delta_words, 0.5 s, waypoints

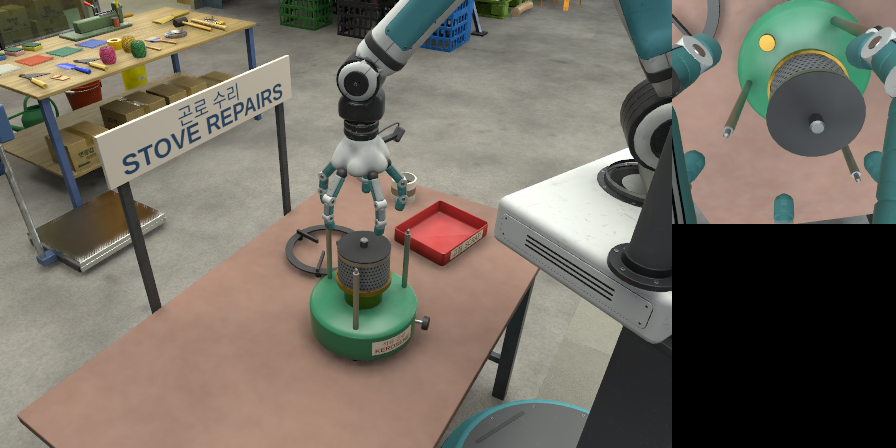R 37 552 864, 0 100 0, -20 0 -98, 132, tips 0 -75 147, 70 -23 146, 44 60 147, -43 60 147, -70 -23 147. Base. Camera 1476, -1 56 83, 100 2 0

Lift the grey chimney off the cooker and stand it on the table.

R right 8 down 18 near 37 tipright 1 open 1t500500500i500500501m500500500r500500500l500500500
